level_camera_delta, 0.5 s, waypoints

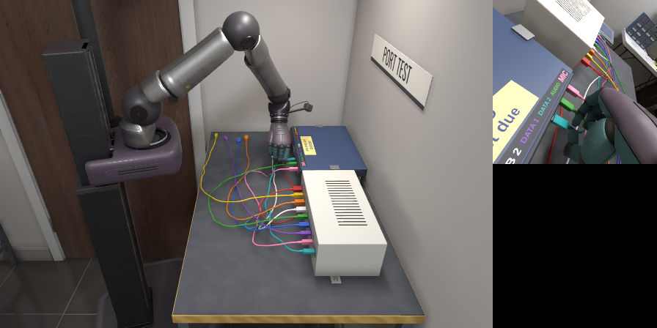R 120 660 1086, 0 100 -1, -2 -1 -100, 1, tips 18 33 107, 19 54 109, 6 43 74, -10 40 66, -21 39 60. Base. Camera 710, -1 52 85, 100 1 0

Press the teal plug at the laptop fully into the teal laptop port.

R502501502500500500499t501510496i502490494m500500497r500500497l500500497 B500500500
